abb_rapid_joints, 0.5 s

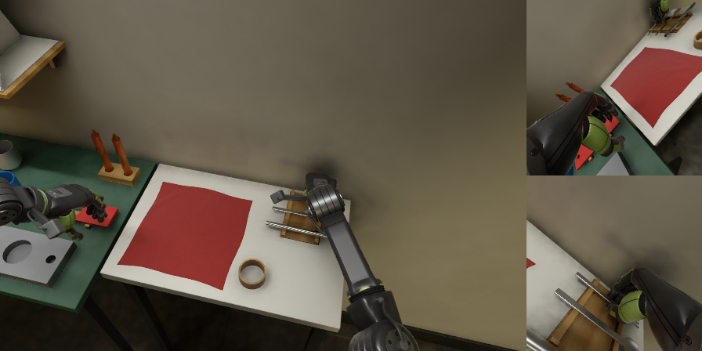R joints 80 16 -71 50 -129 52 -151, 742 -111 871, 19 3 -98, 97 15 19, 5, tips 15 36 124, 22 57 125, 4 56 125, -13 53 122, -28 53 110. L joints 92 78 -73 113 84 -73 22, 461 336 972, -1 0 -100, -97 24 1, 40, tips 15 -20 124, 21 -74 126, 4 -75 125, -12 -75 122, -28 -77 109. Torso joints 312. Base. Camera 127 -118 1666, 63 14 -76, 26 -97 3
T_ROB_R: MoveAbsJ [80.0,15.7,-71.4,50.0,-129.2,52.1,-150.7], vmax, fine, tool0;
T_ROB_R: g_MoveTo 5.4;
T_ROB_R: Set_thumb [15.5,35.8,124.3];
T_ROB_R: Set_index [21.6,56.7,125.4];
T_ROB_R: Set_middle [4.0,55.6,125.0];
T_ROB_R: Set_ring [-13.0,53.5,121.7];
T_ROB_R: Set_little [-27.8,53.1,109.5];
T_ROB_L: MoveAbsJ [92.3,77.6,-73.0,112.8,84.5,-73.3,22.4], vmax, fine, tool0;
T_ROB_L: g_MoveTo 40.0;
T_ROB_L: Set_thumb [14.7,-19.5,124.3];
T_ROB_L: Set_index [20.9,-74.3,125.6];
T_ROB_L: Set_middle [4.1,-74.7,124.9];
T_ROB_L: Set_ring [-12.4,-74.8,121.7];
T_ROB_L: Set_little [-27.5,-76.8,109.0];
Set_torso [311.6];
Set_base [0.0,0.0,0.0];

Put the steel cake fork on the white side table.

T_ROB_R: MoveAbsJ [80.6,16.0,-71.4,50.7,-129.0,52.9,-150.5], vmax, fine, tool0;
T_ROB_R: g_MoveTo 0.0;
T_ROB_R: Set_thumb [16.1,42.7,121.8];
T_ROB_R: Set_index [21.2,51.2,123.6];
T_ROB_R: Set_middle [4.0,54.4,124.5];
T_ROB_R: Set_ring [-12.0,52.5,121.7];
T_ROB_R: Set_little [-27.8,53.0,109.5];
T_ROB_L: g_MoveTo 40.3;
T_ROB_L: Set_thumb [14.7,-19.2,124.3];
T_ROB_L: Set_index [20.9,-74.7,124.9];
T_ROB_L: Set_middle [4.1,-75.3,124.2];
T_ROB_L: Set_ring [-12.5,-74.6,121.7];
T_ROB_L: Set_little [-27.4,-76.6,109.0];
